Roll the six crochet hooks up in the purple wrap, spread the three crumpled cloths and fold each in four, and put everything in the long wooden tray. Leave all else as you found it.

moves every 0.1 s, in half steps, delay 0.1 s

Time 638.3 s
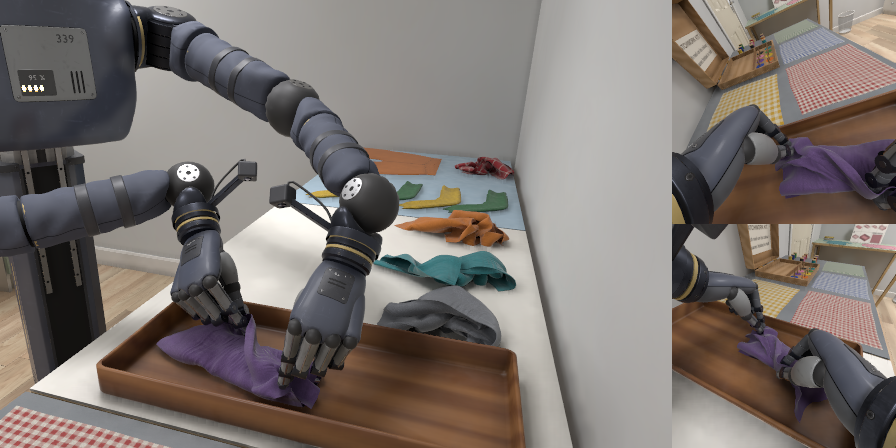C520 R473588392555583487482497402000t512544625i516554626m506545563r490543556l478542551e378558392 L489588367466594498514507599000t515460626i517448626m506455563r490457556l478458551e483526462

L505494507500498511500
L505494507500498511500
L505496507502498510500
L502496505502498510500
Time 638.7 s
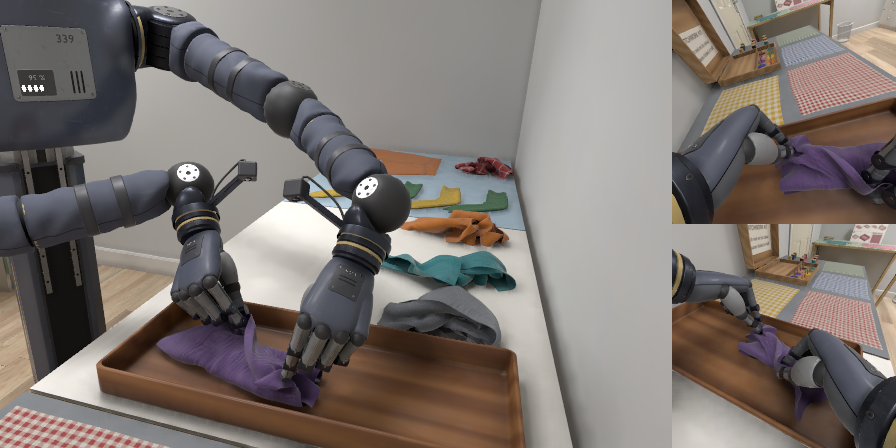C520 R473588392555583487482497402000t512544625i516554626m506545563r490543556l478542551e378558392 L490587368460591498512507599000t515460626i517448626m506455563r490457556l478458551e482527461

L502496504
hold
hold
hold
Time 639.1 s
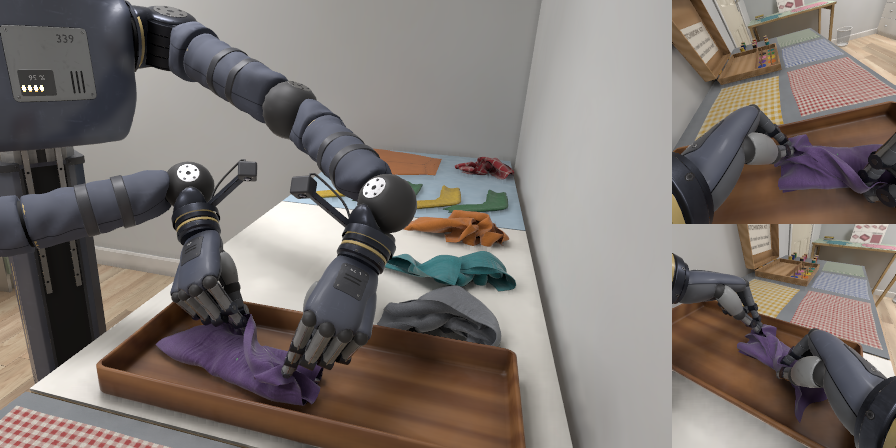C520 R473588392555583487482497402000t512544625i516554626m506545563r490543556l478542551e378558392 L490586368457590498511507599000t515460626i517448626m506455563r490457556l478458551e482527461

hold
R501500502t504520493i503481493r500500501 L500500500
R502498505t504512496i502488496m500498503r500499502l500500502
R501498508t502496499i499502499m500499508r500498506l501497505
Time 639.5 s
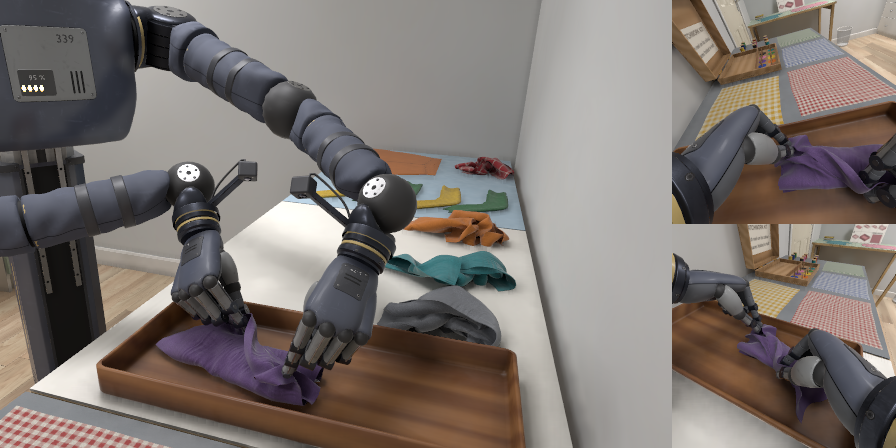C520 R473588393555583487482497402000t513543625i518553626m506545563r490542557l478542551e378558392 L490586368457590498511507599000t515460626i517448626m506455563r490457556l478458551e482527461

R501498508t502489499i498507499m500499510r500497507l501498507e506494499
R503498512t503491498i498510499m500500508r500499507l501498506e510490498
R504498514t503492498i499510498e513490499
R505498517t501498500i499504500r500500502l500500502e513490501
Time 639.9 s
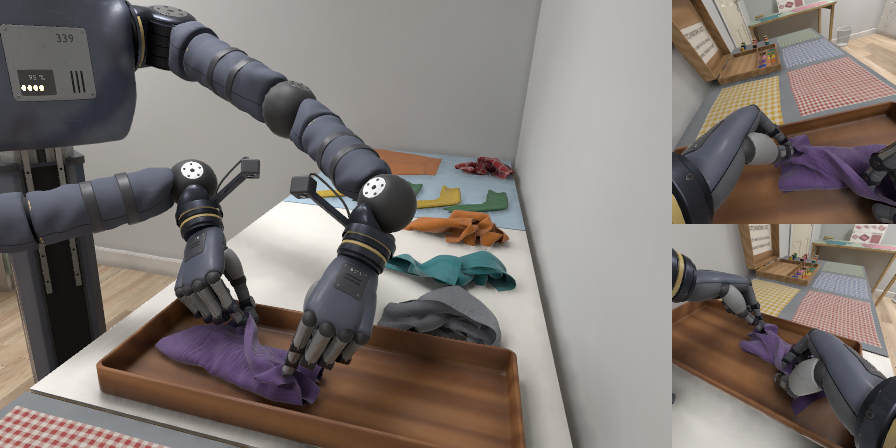C520 R473588395555583487482497402004t515533624i516560625m506544574r490540565l479539559e380557392 L490586368457590498511507599000t515460626i517448626m506455563r490457556l478458551e482527461

R504494518r500500501e514488498
R497482514r500500501e512480488
R491470508t499500500e511474480
R491464504e508480483
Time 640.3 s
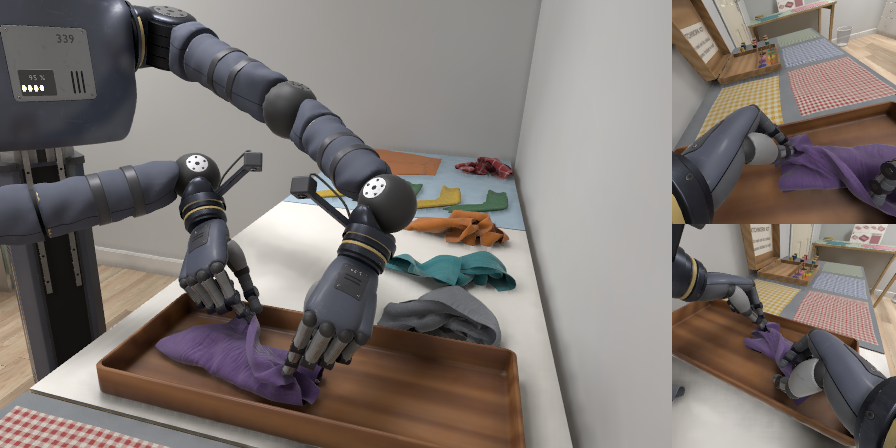C520 R473584398555583487482496402004t515533624i515561626m506544574r490540566l478539559e382553390 L490586368457590498511507599000t515460626i517448626m506455563r490457556l478458551e482527461

R495468502t500498500i500501500e507488490
R498472495500504500500e507490495
R498476486499508498500t500498500i500502500
R498480477498510496500
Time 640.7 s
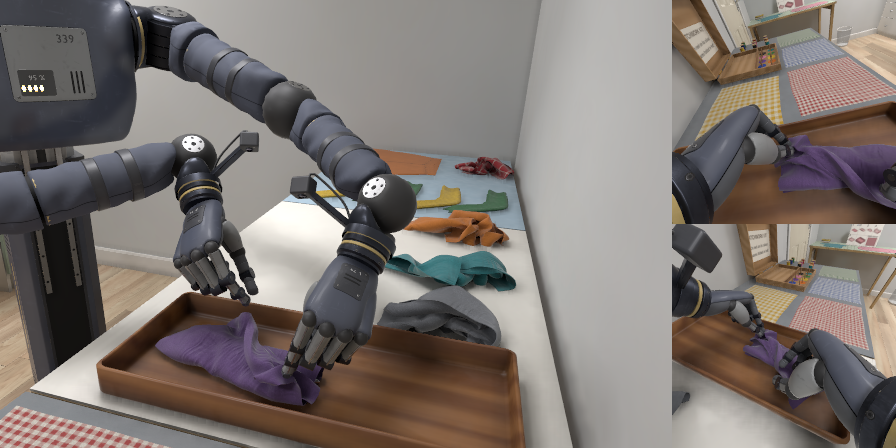C520 R472578397555582485479497402007t515531624i516562625m506544574r490540566l478539559e383550388 L490586368457590498511507599000t515460626i517448626m506455563r490457556l478458551e482527461

R499482463498510496500t500498500i500503500
R501484452499510498500
R502488449499508498500t500499500
R501492467
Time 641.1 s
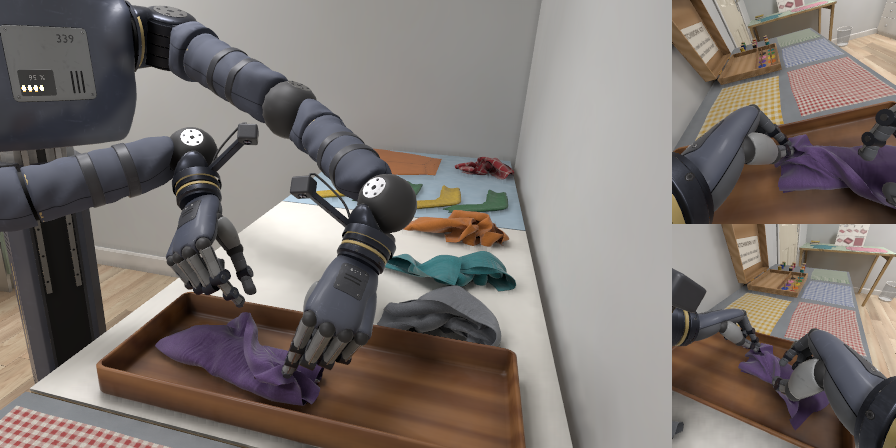C520 R473574386555581481472496404010t515529624i516564625m506544574r490540566l478539559e382549385 L490586368457590498511507599000t515460626i517448626m506455563r490457556l478458551e482527461

hold
hold
hold
hold
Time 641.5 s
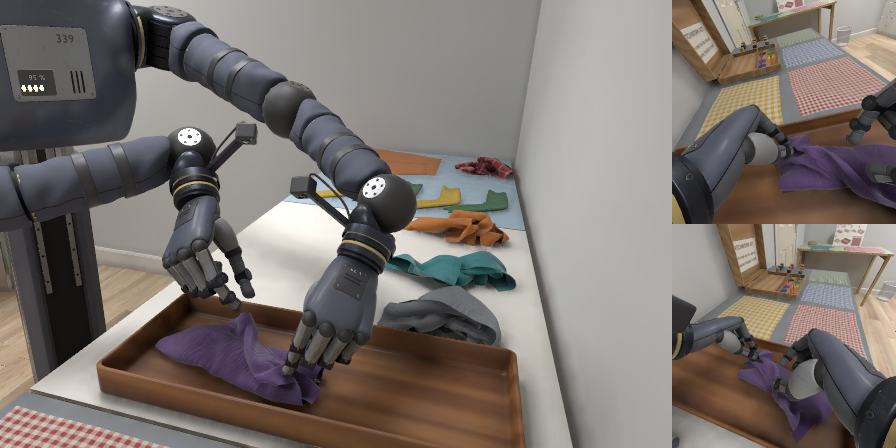C520 R473574386555581481472496404010t515529624i516564625m506544574r490540566l478539559e382549385 L490586368457590498511507599000t515460626i517448626m506455563r490457556l478458551e482527461

R504502474504504498500i499500500
R506504449505506498500t500501500i499499500e493490484
R506506443505506498500e491488480
R507508451505506498500i500499500
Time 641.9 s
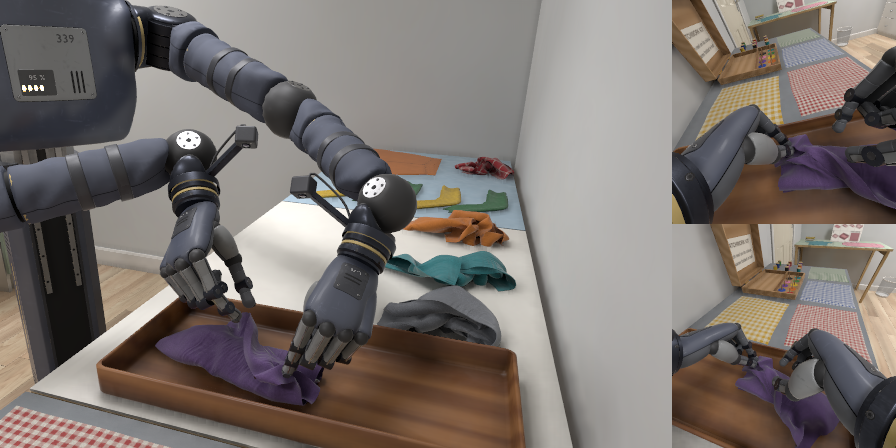C520 R474575376556581482468500405008t515530624i515564626m506544574r490540566l478539559e381547382 L490587368457590498511507599000t515460626i517448626m506455563r490457556l478458551e482527461

R506510460505506498500
R508512468505506498500
R508520474
R509528481i500499500
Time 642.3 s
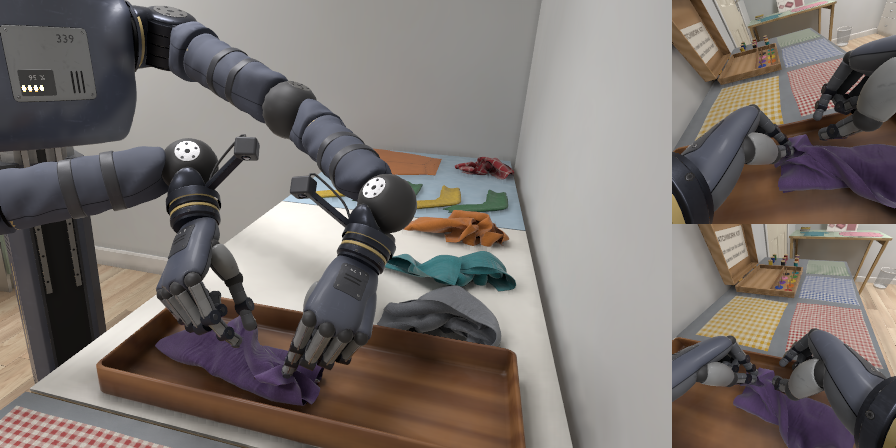C520 R476579369556581482465504406008t515530624i515563625m506544574r490540566l478539559e381547382 L490586368457590498511507599000t515460626i517448626m506455563r490457556l478458551e482527461

R509532485
R509532490
R510528493
R512524497
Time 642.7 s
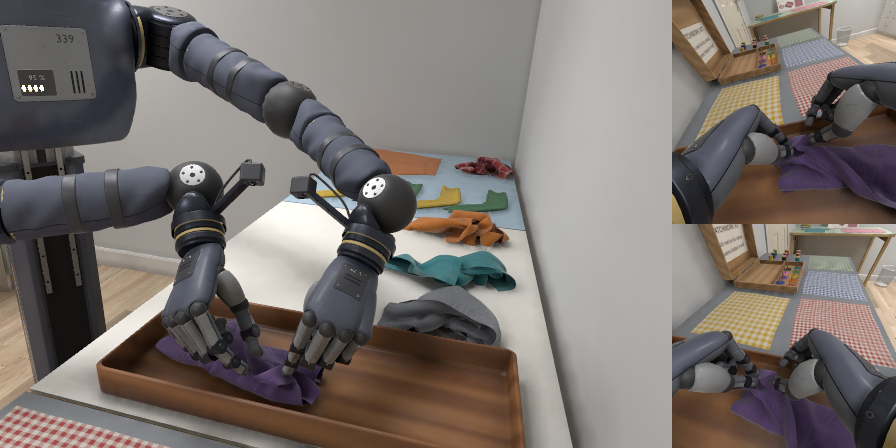C520 R478585367556581482465504406008t515530624i515563626m506544574r490540566l478539559e381548384 L490586368457590498511507599000t515460626i517448626m506455563r490457556l478458551e482527461

R514520496
R512516497
R506508499
hold
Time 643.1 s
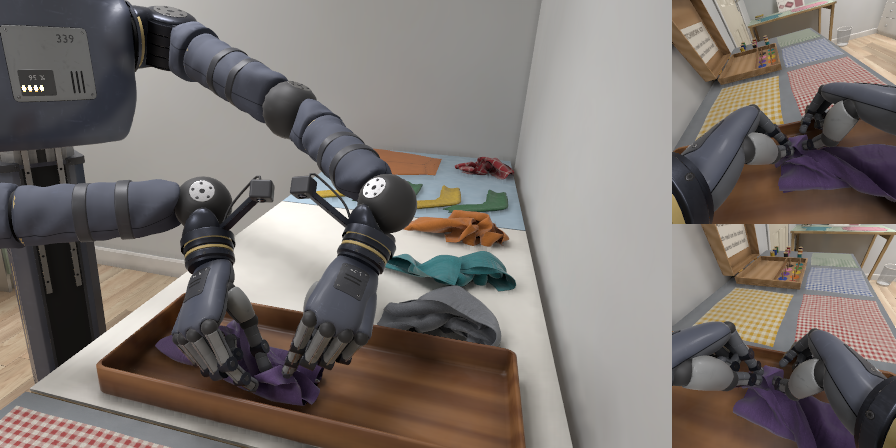C520 R480589367556581482465504406008t515530624i515562626m506544574r490540566l478539559e383549386 L490586368457590498511507599000t515460626i517448626m506455563r490457556l478458551e482527461

hold
R499500498i500499500
Rt501504499i501495499r500500499
R502500499t500503500i500496500r500500501
R502500504t500504500i501495500r500500501
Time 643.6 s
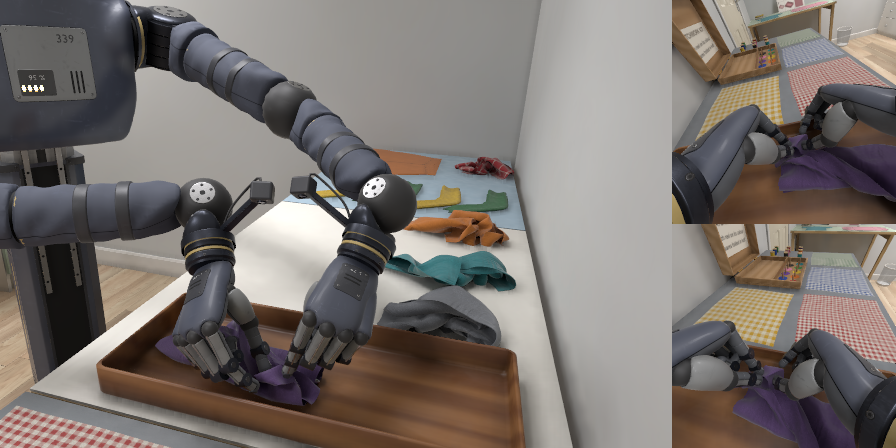C520 R480589367556581482465504406003t515533624i516559625m506544574r490540566l478539559e383549386 L490586368457590498511507599000t515460626i517448626m506455563r490457556l478458551e482527461

Ri500496501r500500501
R502500504t500503500i501495500
R501500502t500504500i501494500
Ri501494499
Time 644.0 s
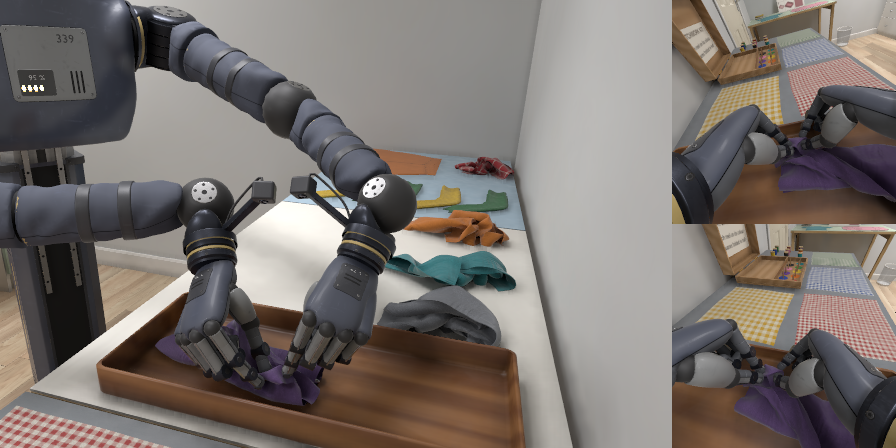C520 R481589367556581482465504406000t515536624i517553626m506544574r490540567l478539559e383549386 L490586368457590498511507599000t515460626i517448626m506455563r490457556l478458551e482527461

Rt500504500i501494499
Rt500504500i501494498
Rt499505500
Rt500503499i500498499
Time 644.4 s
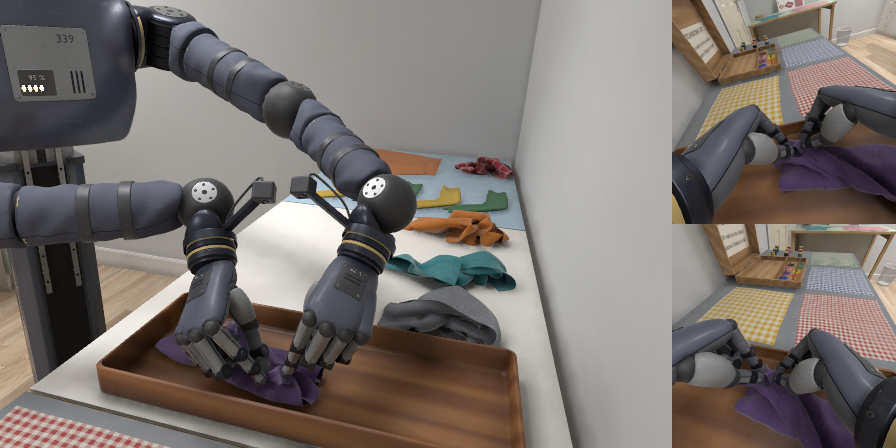C520 R481589367556581482465504406000t515536626i517550625m506544574r490540567l478539560e383549386 L490586368457590498511507599000t515460626i517448626m506455563r490457556l478458551e482527461

Rt500512497i501491497m500500499r500500499l501500499
Rt501519494i502485494m500500497r500500497l501500497
Rt502524492i503481491 Lt502478492i504520491
Rm500500497r500500497 Lt501485495i502513495m500501503r500502502l500500501
Ri501481491m500500497r500500497l501500498 Lt501497498i501502499m500502507r500502506l501501503
